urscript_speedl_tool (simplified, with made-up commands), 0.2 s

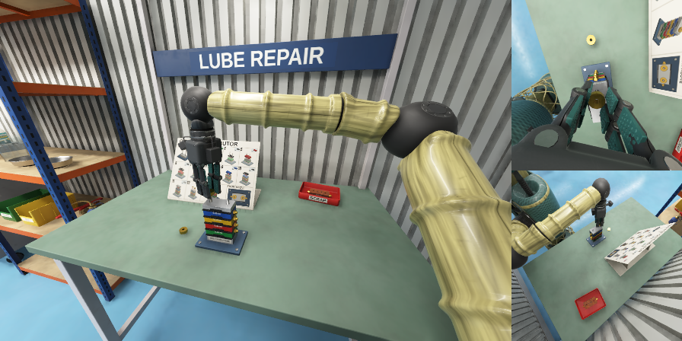R -140 241 452, 0 100 -1, 64 1 77, 25. Base. Camera 435, 0 38 93, 100 0 0

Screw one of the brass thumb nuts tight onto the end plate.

speedl(in_tool([0.002, -0.001, 0.008, 0.00, 0.00, -0.09]), a=5)
rq_move(220)
set_base([0.000, 0.000, 0.00])
